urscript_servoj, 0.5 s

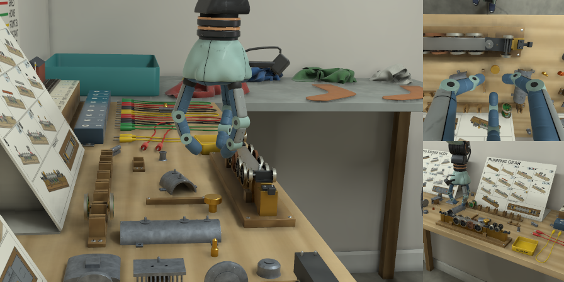R joints -27 23 103 -5 47 -44, 425 219 100, 0 0 -100, 27 96 0, 37, tips 0 -26 146, 23 13 146, -23 13 147. Torso joints 272. Base. Camera 340 1053 304, 10 -97 -23, -99 -11 3
servoj([-0.4679, 0.4064, 1.7894, -0.0890, 0.8203, -0.7756])
rq_move(189)
set_thumb([0.000, -0.026, 0.146])
set_index([0.023, 0.013, 0.146])
set_middle([-0.023, 0.013, 0.147])
set_torso([0.272])
set_base([0.000, 0.000, 0.0000])

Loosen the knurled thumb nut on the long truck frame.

servoj([-0.3147, 0.2812, 1.9062, -0.0585, 0.8239, -0.2678])
set_thumb([0.000, -0.027, 0.146])
set_middle([-0.023, 0.014, 0.147])
